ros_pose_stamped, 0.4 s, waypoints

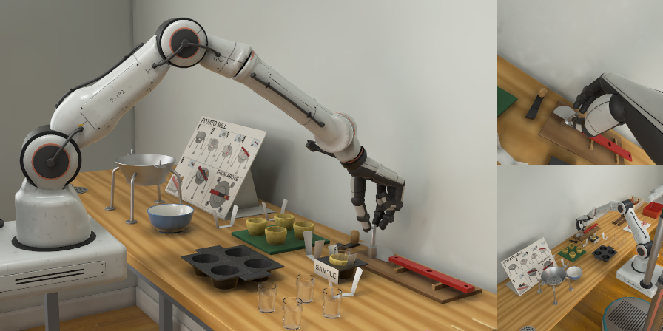R 830 -112 103, 9 1 -100, 99 6 9, 19, tips 21 46 177, 33 87 178, 9 87 178, -14 58 92, -30 55 83. Base. Camera -242 -1365 576, 48 85 -20, 87 -49 2
pose: {position: {x: 0.8295, y: -0.1120, z: 0.1032}, orientation: {x: 0.686, y: 0.726, z: 0.032, w: 0.029}}
gripper: {position: 0.0195}
thumb: {thumb_x: 0.0211, thumb_y: 0.0461, thumb_z: 0.1767}
index: {index_x: 0.0333, index_y: 0.0870, index_z: 0.1780}
middle: {middle_x: 0.0086, middle_y: 0.0868, middle_z: 0.1781}
ring: {ring_x: -0.0140, ring_y: 0.0580, ring_z: 0.0917}
little: {little_x: -0.0304, little_y: 0.0551, little_z: 0.0833}
base: {forward: 0.0000, left: 0.0000, turn_left: 0.000}

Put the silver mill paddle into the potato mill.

pose: {position: {x: 0.8300, y: -0.1114, z: 0.0925}, orientation: {x: 0.686, y: 0.726, z: 0.032, w: 0.029}}
gripper: {position: 0.0199}
thumb: {thumb_x: 0.0210, thumb_y: 0.0457, thumb_z: 0.1767}
index: {index_x: 0.0332, index_y: 0.0870, index_z: 0.1779}
middle: {middle_x: 0.0086, middle_y: 0.0869, middle_z: 0.1781}
ring: {ring_x: -0.0140, ring_y: 0.0576, ring_z: 0.0932}
little: {little_x: -0.0304, little_y: 0.0550, little_z: 0.0851}
base: {forward: 0.0000, left: 0.0001, turn_left: 0.000}
